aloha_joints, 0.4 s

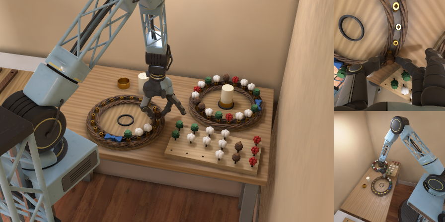R joints 10 49 15 112 -28 24 58, 659 25 76, -1 0 -100, 85 -53 -1, 27, tips 0 -25 175, 30 101 174, 0 25 178, -30 101 174. Torso joints 623. Base. Camera -499 -821 1271, 63 44 -64, 57 -82 1
[0.167, 0.850, 0.255, 1.947, -0.482, 0.412, 1.015, 0.18, 0.000, -0.025, 0.175, 0.030, 0.101, 0.174, 0.000, 0.025, 0.178, -0.030, 0.101, 0.174, 0.623, 0.000, 0.000, 0.000]

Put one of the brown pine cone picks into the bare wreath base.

[0.190, 0.815, 0.274, 1.953, -0.468, 0.443, 0.994, 0.29, 0.000, -0.034, 0.175, 0.030, 0.120, 0.161, 0.000, 0.032, 0.178, -0.030, 0.120, 0.161, 0.623, 0.000, 0.000, 0.000]
